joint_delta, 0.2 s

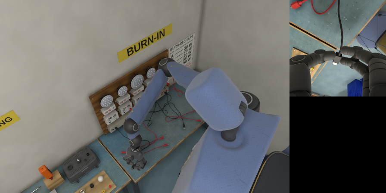R joints 76 26 -110 118 -60 -24 -22, 523 26 104, 2 20 -98, -96 -28 -8, 10, tips 0 -16 159, 15 17 158, -15 16 161. Torso joints 919. Base. Camera 8 395 1424, 47 -50 -73, -78 -61 -8

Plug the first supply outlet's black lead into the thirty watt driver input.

R518538512526484489614490t500513492i500494497m500485493 T502 B500500500
